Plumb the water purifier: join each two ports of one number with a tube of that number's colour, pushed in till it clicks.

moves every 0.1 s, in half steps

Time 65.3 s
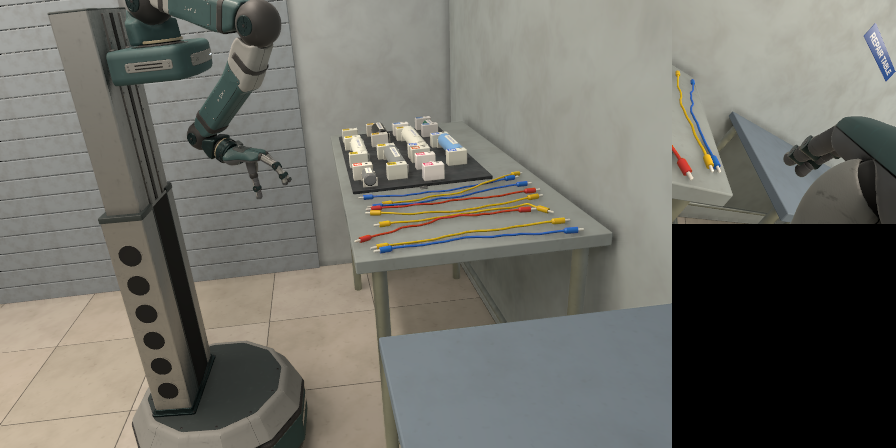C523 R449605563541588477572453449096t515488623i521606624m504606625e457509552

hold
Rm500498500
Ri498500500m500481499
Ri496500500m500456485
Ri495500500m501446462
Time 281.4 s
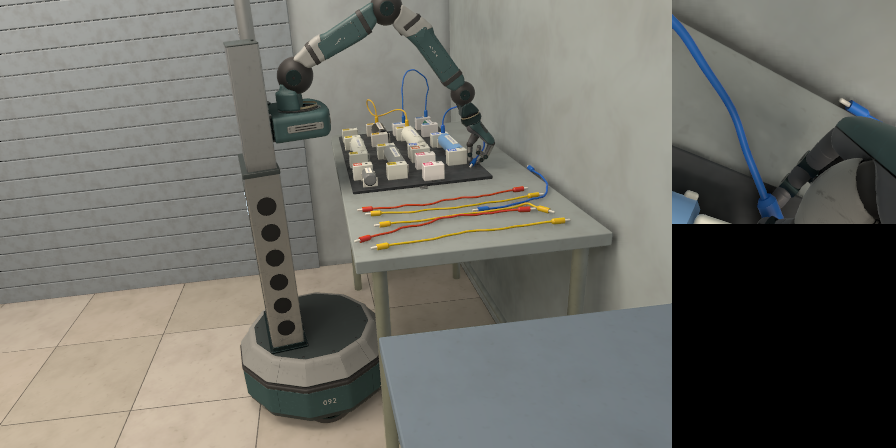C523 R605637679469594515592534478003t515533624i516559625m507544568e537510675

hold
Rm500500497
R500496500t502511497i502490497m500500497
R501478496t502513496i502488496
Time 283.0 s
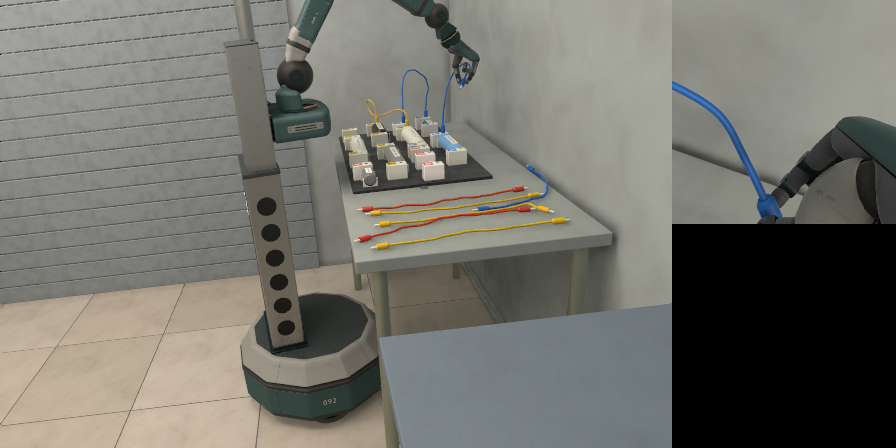C523 R601571708492596526597513481003t515534624i516558625m507545562e501476683

R481446623519496477500
R478468629522496476500
R479484633527496477500
R479498635529496479500
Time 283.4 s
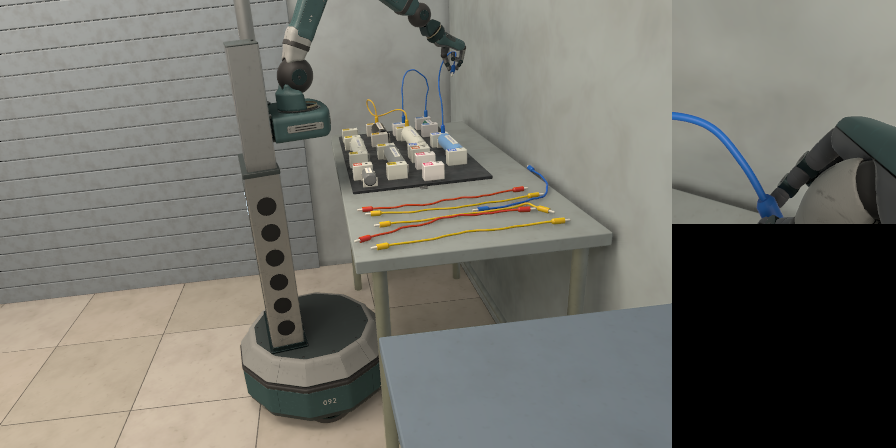C523 R598565734507591541599500484003t515534624i516558625m507545562e494474687

R479508635531494481500
R479520631532494483500
R480530627532494485500t504514495
R482546616530494487500
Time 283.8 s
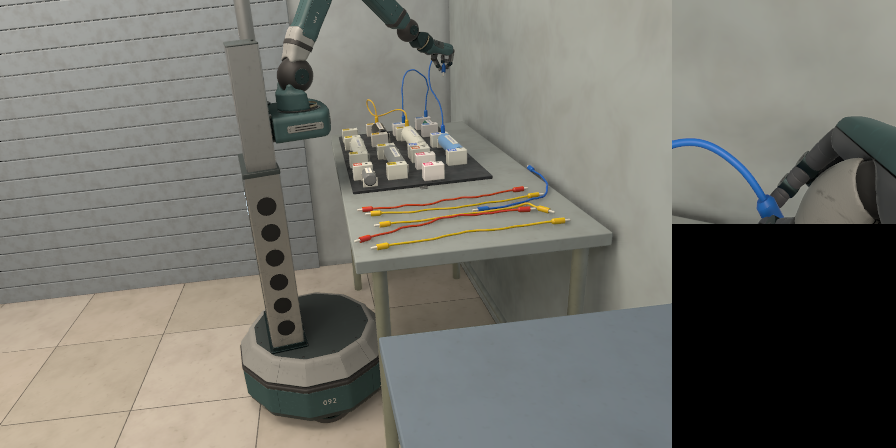C523 R594569761515579560599491487003t515534624i516558625m507545562e497476695

R485558606528494487500
R487570593527494490500
R489578581523496492500
R490586566519496495500
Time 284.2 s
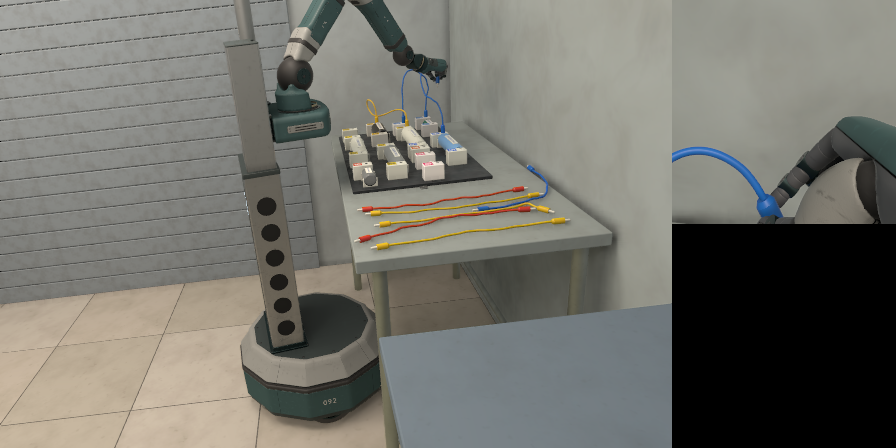C523 R592583779517567573599487489003t515534624i516558625m507545562e506486707

R492588554517498495500
R494588548516498497500
R493590544514498498500
R493590544514496498500
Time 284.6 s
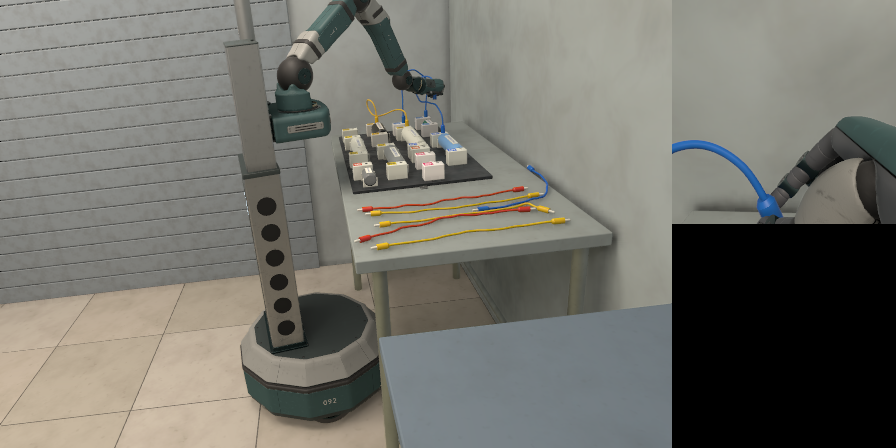C523 R591600789517558580598486490003t515534624i516558625m507545562e516500718

R494586539512498496500
R498576525508498499500
R498562511504500499500
R498536500
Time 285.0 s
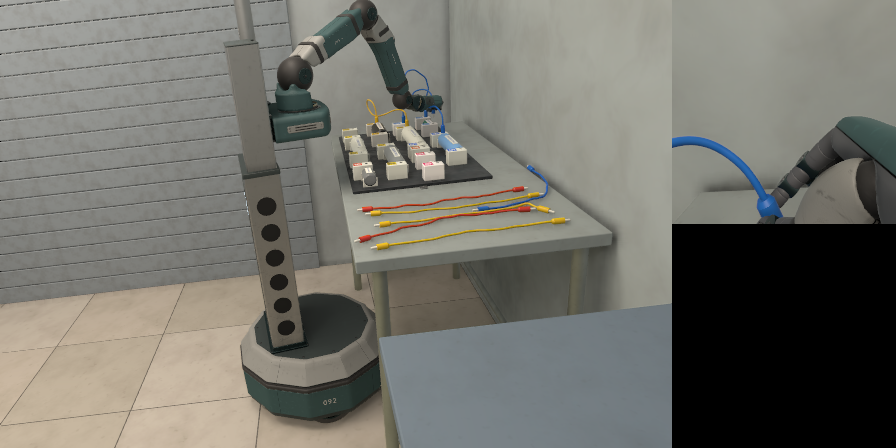C523 R590615794516554582598486490003t515534624i516558625m507545562e521514725

hold
hold
Rt504513496
hold
R500506500
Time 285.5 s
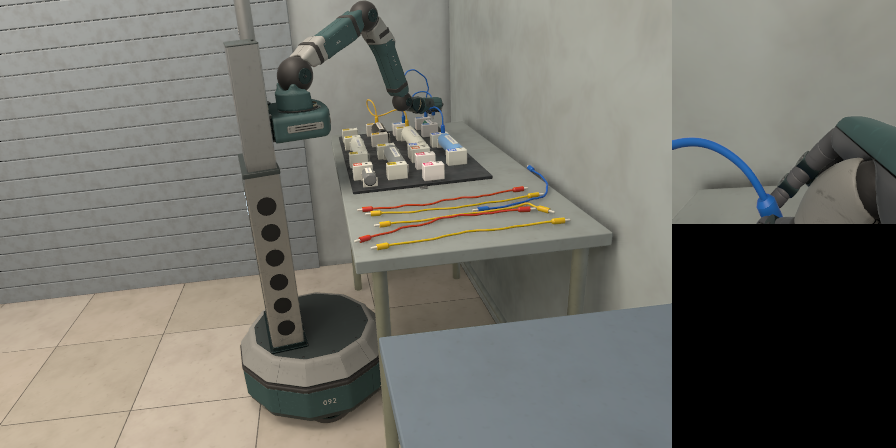C523 R590615794516554582598486490003t515534624i516558625m507545562e522516726

R498514500
R496520501
R498516500
R498512500
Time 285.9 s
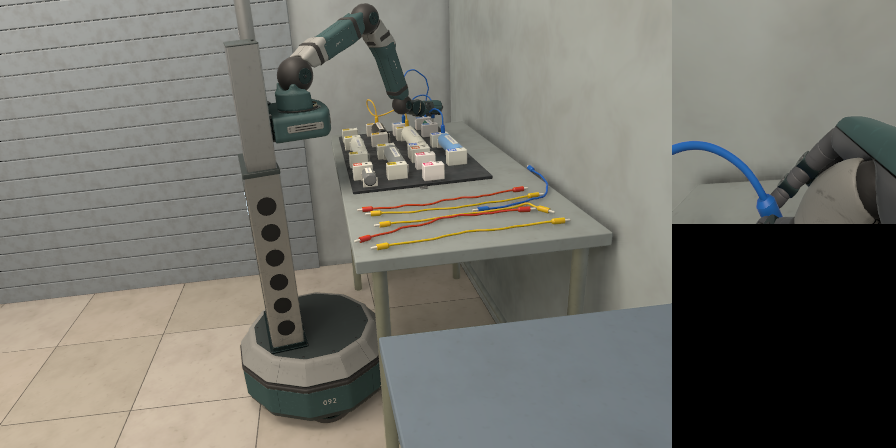C523 R590619794516554583598486490003t515534624i516558625m507545562e523518726

R500510500
R498510498500500498500
R497506494501500496500
R497506492501500496500
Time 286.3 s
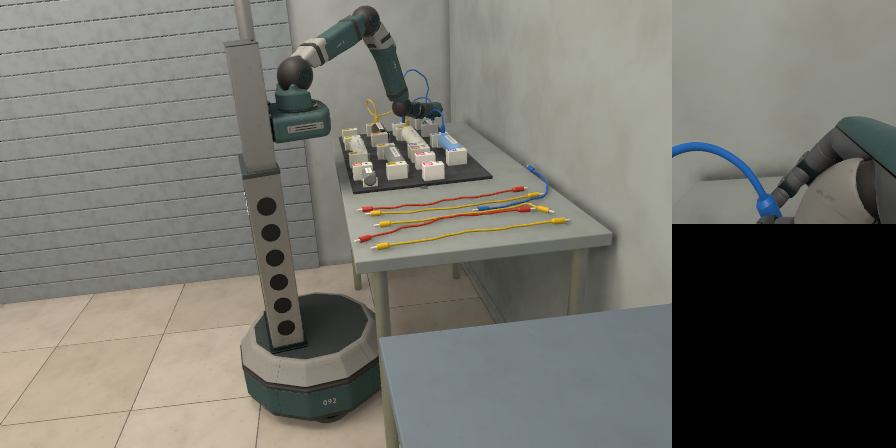C523 R589620793517554583598484490003t516534624i517558625m507545562e523520727

R497506492499500496500
R497506494499500496500
hold
hold
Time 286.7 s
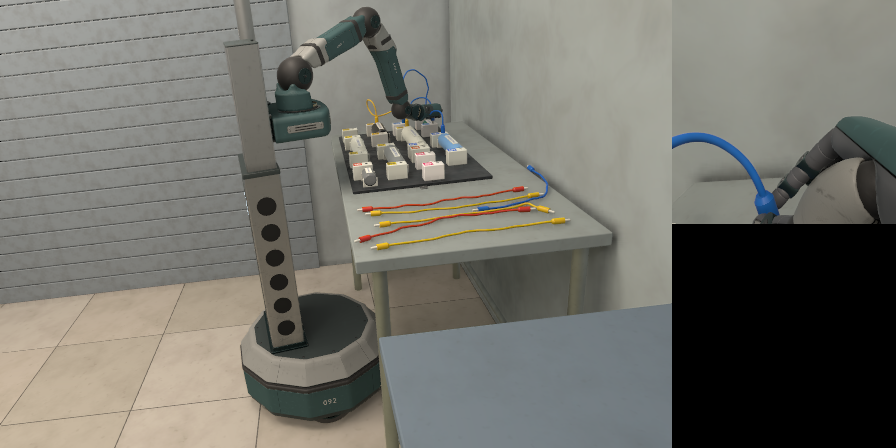C523 R589621792518553583598482490003t518534624i516558625m507545562e524521727

hold
R498502498501498492500t500517494i502485493m500500501
R495506497500498486500t501526489i504476488
R498512498500498490500t502529487i505473486
